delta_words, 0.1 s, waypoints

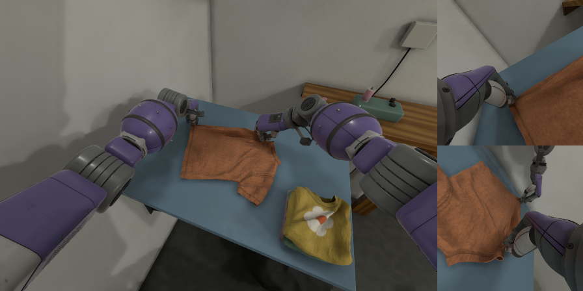R 166 512 500, 3 95 30, -95 -7 29, 0, tips 14 38 124, 22 48 125, 6 49 125, -13 47 122. L -97 510 586, 2 99 12, -16 12 -98, 0, tips 14 -44 124, 22 -49 125, 4 -52 126, -13 -47 122. Base. Head 8 48. Camera 545, 0 74 67, 100 0 0

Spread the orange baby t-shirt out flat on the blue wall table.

R right 1 down 3 away 4 tipnear 1t508542474i496474485m500488493r500500500 L left 1 down 7 away 2 tipaway 1 ccw 1t507459474i497524487m501516492r500499500 B500500500 E501500
